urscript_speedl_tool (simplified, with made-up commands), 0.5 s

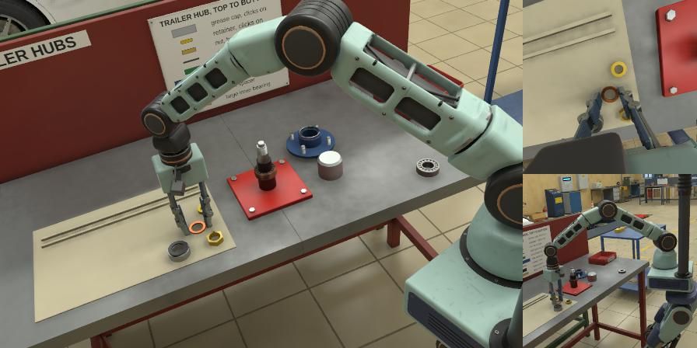R -245 744 788, -1 100 0, 93 1 37, 40. Base. Camera 1619, -8 62 78, 99 13 0

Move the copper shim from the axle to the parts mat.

speedl(in_tool([0.000, -0.001, -0.017, 0.00, 0.00, 0.00]), a=5)
rq_move(152)
set_base([0.000, 0.000, 0.000])
